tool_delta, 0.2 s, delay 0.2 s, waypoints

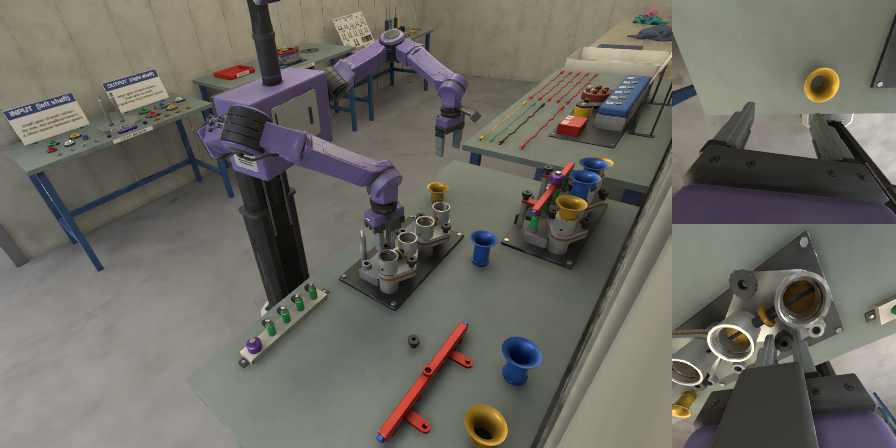R 69 670 803, 0 100 0, -89 0 -47, 25. L 337 612 1238, 0 100 0, -80 0 -60, 78. Base. Camera 781, -6 59 81, 100 10 0

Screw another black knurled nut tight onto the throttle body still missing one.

R501500502500499620475 L501500500500500500500 B500500500
